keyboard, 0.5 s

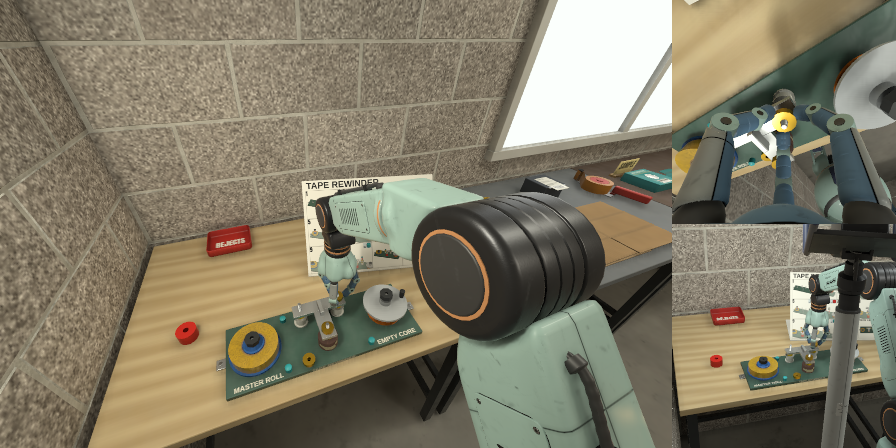R 3 543 446, 0 100 0, 75 0 -66, 27, tips 0 -20 147, 18 11 148, -21 11 147. Base. Camera 619, 0 58 81, 100 0 0

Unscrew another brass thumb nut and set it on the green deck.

> r1 q50 x18 thumb 0 12 -7 index -15 -9 -10 middle 18 -10 -9
